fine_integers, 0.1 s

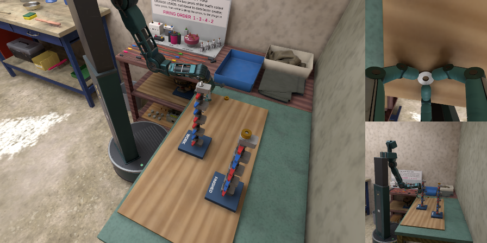R 364 -329 10, 0 0 -100, -97 -23 0, 26, tips 0 -23 136, 17 10 137, -18 11 137. Base. Camera -300 -1049 842, 39 56 -73, 83 -56 2
36447,-32906,1002,24619,-19491,32,2618,0,-2312,13634,1725,996,13658,-1829,1056,13651,0,0,0

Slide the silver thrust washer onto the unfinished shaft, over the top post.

36457,-32904,940,24616,-19488,21,932,0,-2083,13536,1425,817,13517,-1532,879,13504,2,0,4
